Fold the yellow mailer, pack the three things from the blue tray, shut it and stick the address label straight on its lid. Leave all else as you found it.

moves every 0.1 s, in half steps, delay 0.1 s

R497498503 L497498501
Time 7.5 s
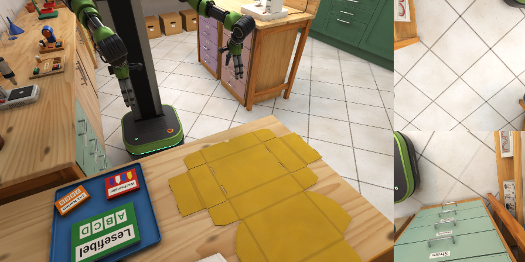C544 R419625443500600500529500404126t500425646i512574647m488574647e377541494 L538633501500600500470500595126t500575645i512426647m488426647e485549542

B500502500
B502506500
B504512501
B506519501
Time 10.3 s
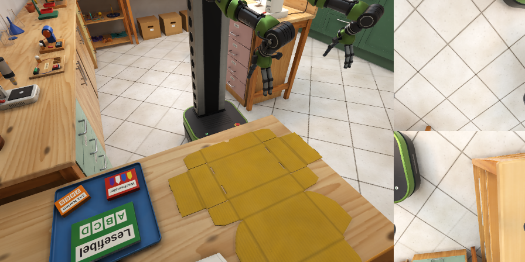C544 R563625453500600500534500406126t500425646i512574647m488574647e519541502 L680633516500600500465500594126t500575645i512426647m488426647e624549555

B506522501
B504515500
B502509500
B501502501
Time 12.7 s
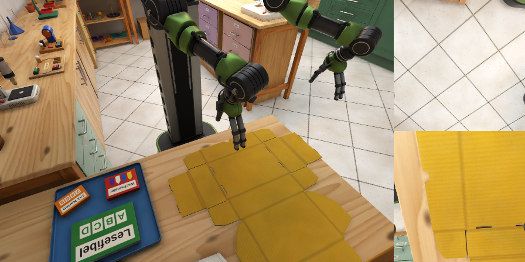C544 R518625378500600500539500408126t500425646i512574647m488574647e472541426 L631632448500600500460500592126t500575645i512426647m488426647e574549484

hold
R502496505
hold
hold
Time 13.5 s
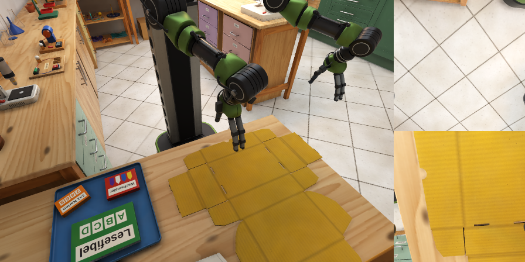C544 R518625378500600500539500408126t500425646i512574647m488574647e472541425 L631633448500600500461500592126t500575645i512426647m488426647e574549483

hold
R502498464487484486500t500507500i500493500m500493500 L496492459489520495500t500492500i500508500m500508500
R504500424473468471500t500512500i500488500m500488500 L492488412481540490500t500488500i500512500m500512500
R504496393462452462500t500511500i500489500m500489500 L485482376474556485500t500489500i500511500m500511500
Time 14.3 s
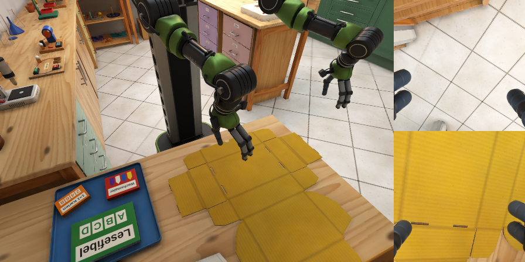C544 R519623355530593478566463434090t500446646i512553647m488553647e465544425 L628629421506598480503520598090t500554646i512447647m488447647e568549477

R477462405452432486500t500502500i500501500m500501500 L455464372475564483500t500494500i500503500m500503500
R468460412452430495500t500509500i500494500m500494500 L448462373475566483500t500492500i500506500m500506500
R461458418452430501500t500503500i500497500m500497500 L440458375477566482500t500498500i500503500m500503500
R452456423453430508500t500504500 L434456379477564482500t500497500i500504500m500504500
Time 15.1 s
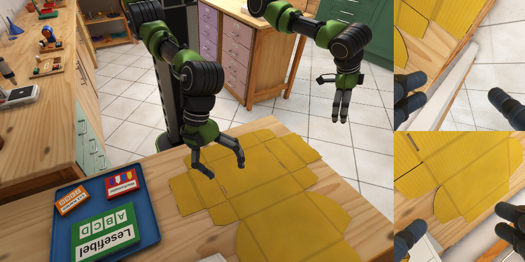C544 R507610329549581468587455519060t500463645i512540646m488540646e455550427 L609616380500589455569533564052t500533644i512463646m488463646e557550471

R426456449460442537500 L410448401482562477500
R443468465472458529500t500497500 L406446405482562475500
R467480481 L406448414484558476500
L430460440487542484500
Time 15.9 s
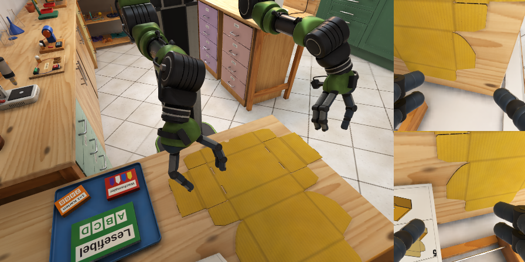C544 R497605322543584466584476549069t500456646i512542647m488542647e452551428 L590605360492584446594524524070t500544645i512457647m488457647e549550469

hold
hold
hold
hold
hold
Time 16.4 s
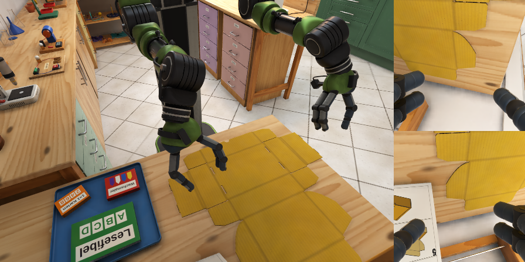C544 R497605322544583466584476549069t500456646i512542647m488542647e452551429 L590605360493583445594524524070t500544645i512457647m488457647e549551469

R498498506 L498498504
hold
hold
hold
hold
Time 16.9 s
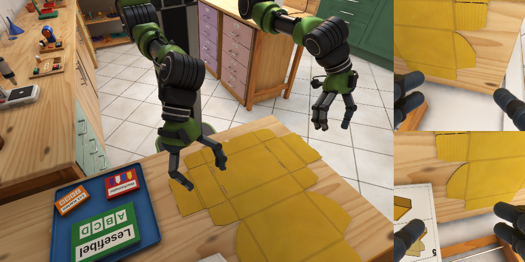C544 R497605322544583466584476549069t500456646i512542647m488542647e451552429 L589605360493583445594524524070t500544645i512457647m488457647e549551469

hold
R499504502e502504494 L499504502e502504496
R499516502e502516494 L499516502e502516496
R499532502e502532494 L499532502e502532496
R499548502e502544494 L499548502e502544496
R499562502e502550494 L499562502e502550494
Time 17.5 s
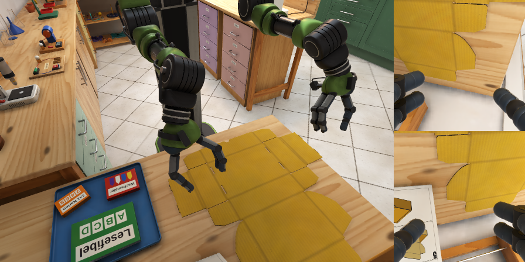C544 R497608322544583466584476549069t500456646i512542647m488542647e451556429 L589608360493583445594524524070t500544645i512457647m488457647e549555469

R499566502e502552494 L501566503e502552494
R499562502e502552494 L501562503e502552496
R499556502e502552494 L501556503e502552496
R499550502e502552494 L498552504e502552496
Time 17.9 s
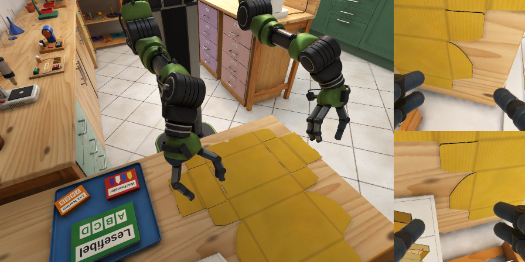C544 R497618322544583466584476549069t500456646i512542647m488542647e451565429 L590618360493583445594524524070t500544645i512457647m488457647e549564469

R499550502e502552494 L498552504e502552496
R499552502e502552494 L499552502e502552496
R499552502e502552494 L499552502e502552494
R499554502e502552496 L499552502e502552494
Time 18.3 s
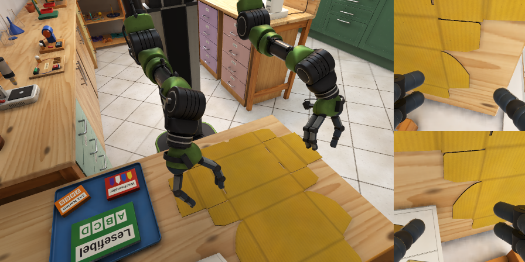C544 R497627322544583466584476549069t500456646i512542647m488542647e451573429 L590627360493583445594524524070t500544645i512457647m488457647e549572469

R499554502e502552496 L499552502e502552496
R499552502e502552496 L499552502e502552496
R498552504e502552496 L499552502e502552496
R499546502e502552496 L499548502e502552496
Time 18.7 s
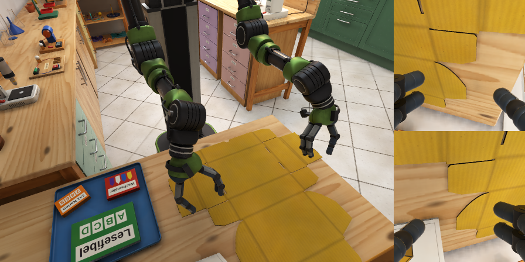C544 R497636322544583466584476549069t500456646i512542647m488542647e451582429 L590636360493583445594524524070t500544645i512457647m488457647e549581469

R499536502e502550496 L499536502e502550496
L499520502
hold
hold
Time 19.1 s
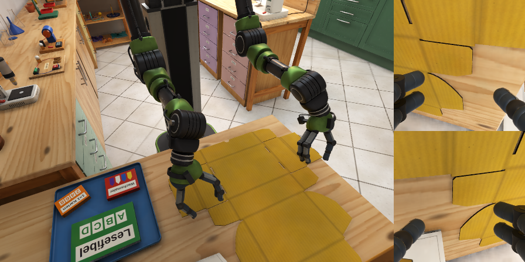C544 R497641322544583466584476549069t500456646i512542647m488542647e451589429 L590641360493583445594524524070t500544645i512457647m488457647e549588469

hold
R503522503 L501522503
R505544504 L504544502
R504560506 L502560505
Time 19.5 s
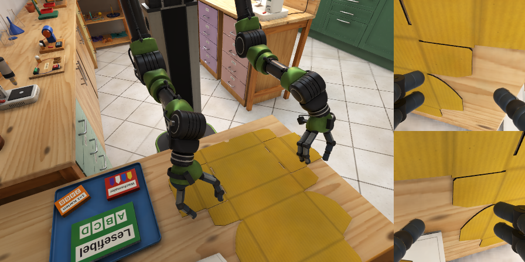C544 R497643322544583466584476549070t500456646i512542647m488542647e452589429 L590643360493583445594524524070t500544645i512457647m488457647e549588469

R500560511 L500558511
R493542521 L493542521
R488522532 L488522534
R484512543 L483510540
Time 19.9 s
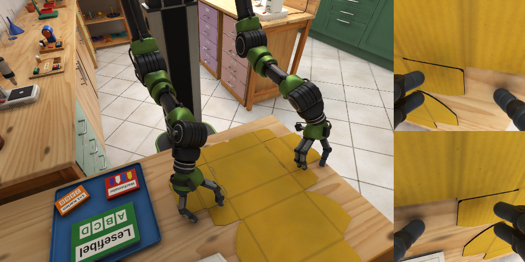C544 R497651323544583465584477550069t500456645i512542647m488542647e451589430 L590651362493583445594524524069t500543645i512457647m488457647e549588470

R481510550 L480510548
R474510565 L473508563t500502500
R468510580t500498500 L466508579
R461510592 L460508594
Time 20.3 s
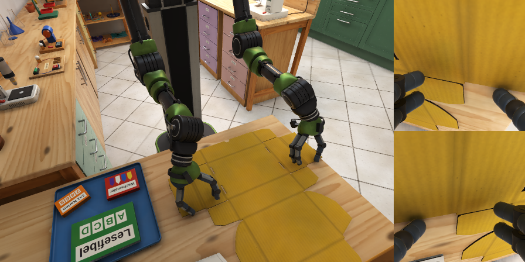C544 R494651331543583465584478550068t500457645i512542647m488542647e447594439 L587651369494583444594523524069t500543645i512457647m488457647e545594479

R458510599 L458508599
R458508597 L458508597t500503501
R462508595t500497501 L460508594
R463508591 L462508590
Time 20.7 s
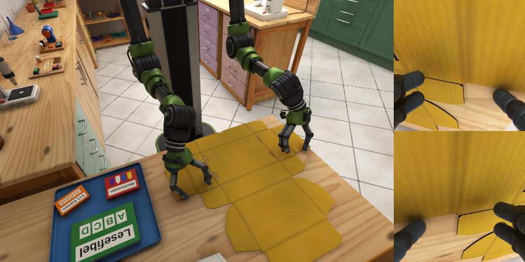C544 R488651345543583464584478550068t500457645i512542647m488542647e441600453 L581651384494583444595523524069t500543645i512457647m488457647e540599494

R465508587 L463510586
R467510584t500497500 L467510584t500503500
R466510579 L468510580
R469510574t500496500 L469510574
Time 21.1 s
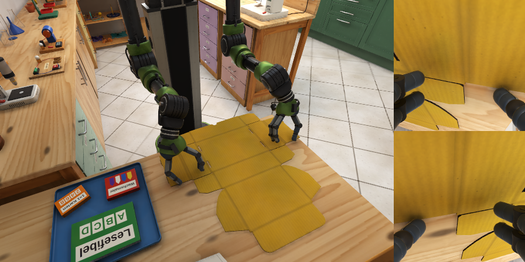C544 R483651358543583464584478550069t500457646i512542647m488542647e435602465 L575651396494583444595522523069t500543646i512457647m488457647e536602507

R470510570 L471510568
R476510561 L474510561
R480510552 L478510552t500503500
R487510536 L484510537
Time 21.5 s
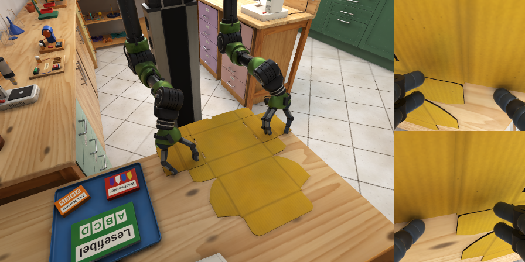C544 R479651368543583464584478550069t500456645i512542647m488542647e431602474 L571651406494583444595522523070t500544646i512457647m488457647e533602516

hold
hold
R497510507 Lt500503500
hold
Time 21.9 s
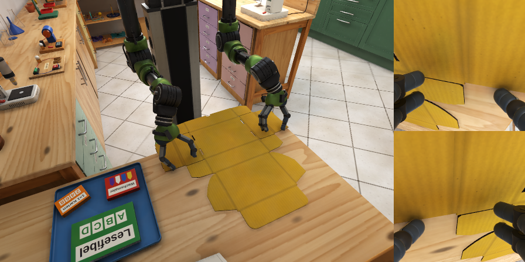C544 R478651370543583464584478550070t500456645i512542647m488542647e430602476 L570651409494583444595522523070t500544645i512457647m488457647e532602518

hold
R505470513t500488500i500508500m500508500 L510482482500502511500
R518438525503506499500t500487500 L521456461498506519500
R538432553496510500500t500488500 L529448452495514537500
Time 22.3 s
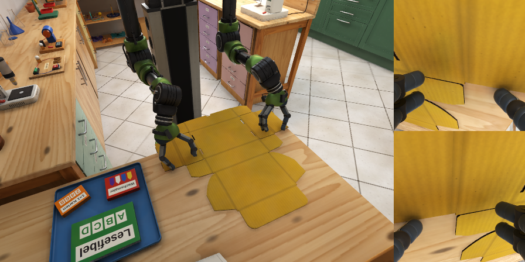C544 R479648372543583465584477550084t500447646i512548647m488548647e429602476 L571649407490583445594526522072t500546645i512457647m488457647e533602516

R557452585488514502500t500499500 L533452458491524553500t500499500
R567482613486516503500t500504500 L531468472488530564500t500498500
R572496626484516502500t500505500 L531474478484532569500
R573502629484516502500 L528478481483534571500
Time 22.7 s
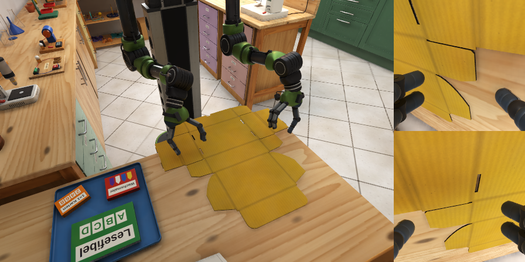C544 R488642387538581456588482544086t500447646i512550647m488550647e423602481 L575643401458572444583555508071t500545645i512457647m488457647e540601504

R574506627484516502500 L526480481483534571500
R575506625484516502500 L526480479485534572500
R575510625483516504500 L526480481485532570500
R569518619486516503500 L519482486489524552500
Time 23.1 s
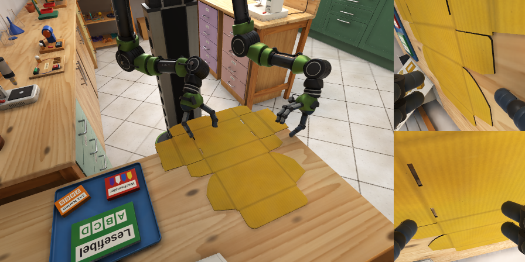C544 R500643406532577445592487537085t500448646i512550647m488550647e419601478 L579640397425544450555583489071t500545645i512457647m488457647e554596492

R559530606488514503500
R540548574
R521560542
R507560518 L497498501
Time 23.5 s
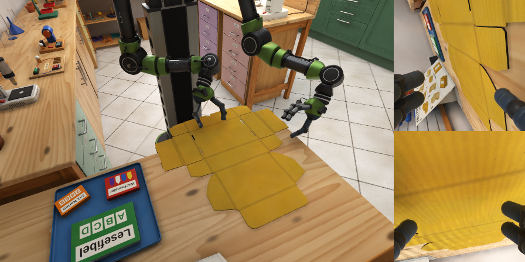C544 R508649420527574439595491531085t500448646i512550647m488550647e424602474 L580638396417532454543588483071t500545645i512457647m488457647e560594488

R501550507 L492500499
R498532504 L465500485504500502500
R497518503501500498500t500501500 L430498470507500505500
L405498457508502508500
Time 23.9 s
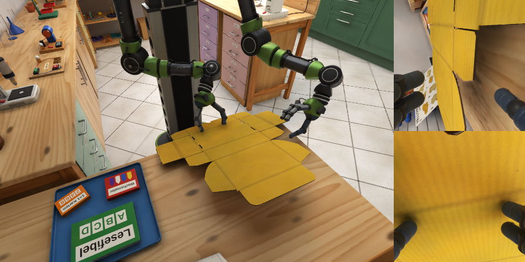C544 R508656420527574439595491531085t500448646i512550647m488550647e425602474 L576638395417532454543589484071t500545645i512457647m488457647e558594487

L390496453509502510500
L388498452509502510500
R501498498 L391498454509500510500
R504484491496498498500 L423498467506500507500
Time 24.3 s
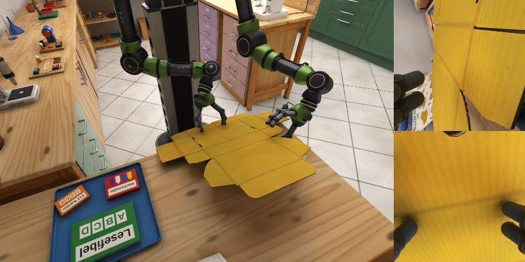C544 R508656421528574439595490531085t500449645i512550647m488550647e425602474 L559638387415529457538592488071t500545645i512457647m488457647e553594485

R509468480494496498500 L455498483
R514464467493494497500 L483498495
R517470455494492498500
R520480448496492498500 Lt500499500
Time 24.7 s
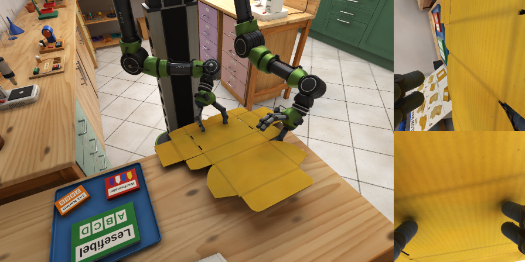C544 R510651416530572438594490534085t500449645i512550647m488550647e425602474 L553638384414529457536593490071t500545645i512457647m488457647e551595484

R522488444496492498500
R519496445496492498500
R518504447496492498500
R515522459
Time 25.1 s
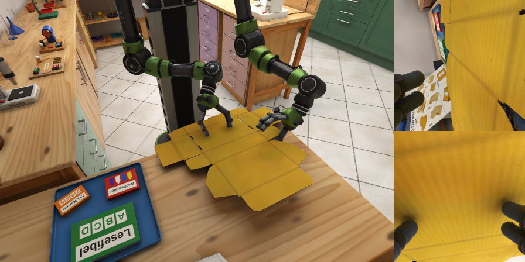C544 R514650407533571438592490538085t500449645i512550647m488550647e429602474 L553638384414528457536593490071t500545645i512457647m488457647e551595484

R510536472
R505540483501498498500 Lt500498500
hold
Lt500495500
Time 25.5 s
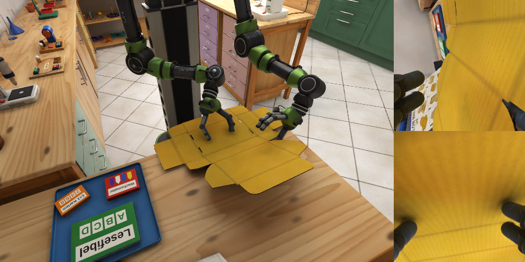C544 R515652404533570437592492539085t500448645i512550646m488550647e432602473 L553638385414528457536593489073t500547645i512457647m488457647e552594484

Lt500494500
hold
Rt500500502 Lt500493500
L497494507496500498500t500493500
L491486527491502496500t500492500
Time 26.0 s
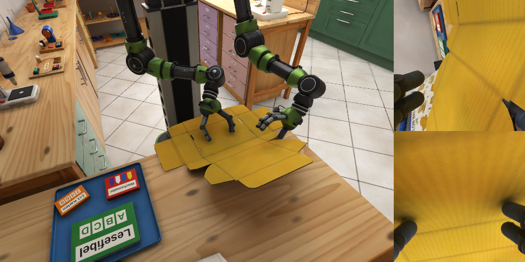C544 R515652404533570437592492538085t500448645i512550646m488550647e432602473 L553638385414528457536593489073t500547645i512457647m488457647e551595484

L485480546483504493500
Rt500501501 L479476559476506490500t500493500
L474480565471506486500
L471482568464508482500
